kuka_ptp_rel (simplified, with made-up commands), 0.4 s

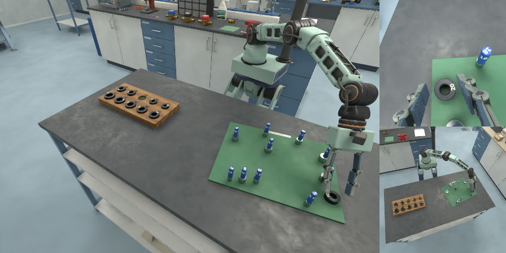R joints -48 67 2 39 -16 44 25, 607 602 66, 45 28 -85, 53 -85 0, 53. Torso joints 334. Base. Camera 1169 498 617, -57 -50 -65, -66 75 -1

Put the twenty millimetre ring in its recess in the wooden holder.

PTP_REL {A1 -0.12, A2 1.40, A3 -0.37, A4 0.56, A5 -0.15, A6 -1.96, A7 0.59}
